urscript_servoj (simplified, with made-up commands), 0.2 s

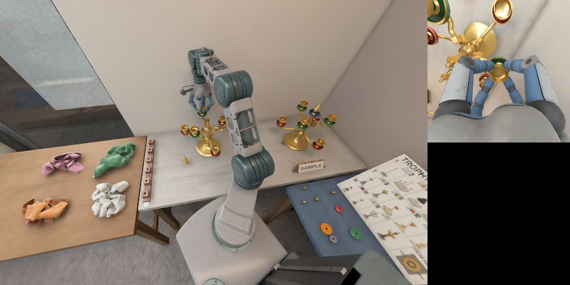R joints 54 -47 33 67 -2 81 36, 611 -191 1020, -1 1 -100, 74 -67 -1, 34, tips 0 -26 157, 28 0 158, 0 26 158, -27 0 157. Torso joints 582. Base. Head -33 51. Camera 4 122 1549, 53 -34 -77, -54 -84 0
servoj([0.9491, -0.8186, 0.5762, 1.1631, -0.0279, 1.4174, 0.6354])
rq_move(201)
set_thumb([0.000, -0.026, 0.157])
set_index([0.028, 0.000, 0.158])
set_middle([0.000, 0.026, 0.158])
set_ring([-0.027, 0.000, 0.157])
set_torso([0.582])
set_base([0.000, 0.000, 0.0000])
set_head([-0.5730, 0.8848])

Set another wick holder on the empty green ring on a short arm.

servoj([0.9496, -0.8194, 0.5768, 1.1650, -0.0289, 1.4165, 0.6363])
rq_move(191)
set_thumb([0.000, -0.030, 0.157])
set_index([0.032, 0.000, 0.158])
set_middle([0.000, 0.030, 0.158])
set_ring([-0.031, 0.000, 0.157])
set_base([0.000, 0.000, 0.0002])
set_head([-0.5716, 0.8848])
